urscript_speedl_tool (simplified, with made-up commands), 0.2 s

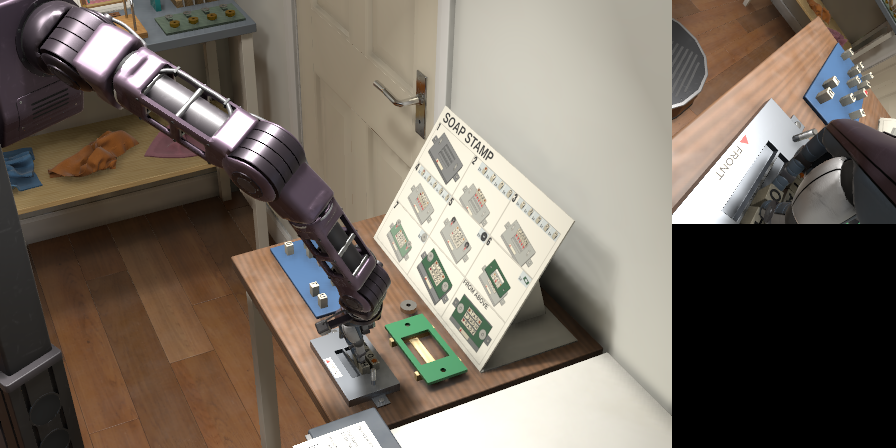R 8 1101 1207, 20 97 -12, -36 19 91, 4, tips 13 27 104, 14 49 105, 5 38 53, -9 36 47, -18 35 43. Base. Camera 1140, -1 57 82, 100 3 0

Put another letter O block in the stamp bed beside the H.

speedl(in_tool([0.000, 0.000, 0.000, 0.00, 0.00, 0.00]), a=5)
rq_move(255)
set_thumb([-0.007, -0.046, 0.011])
set_index([-0.007, 0.046, 0.016])
set_middle([0.000, 0.000, 0.000])
set_ring([0.000, 0.000, 0.000])
set_little([0.000, 0.000, 0.000])
set_base([0.000, 0.000, 0.00])
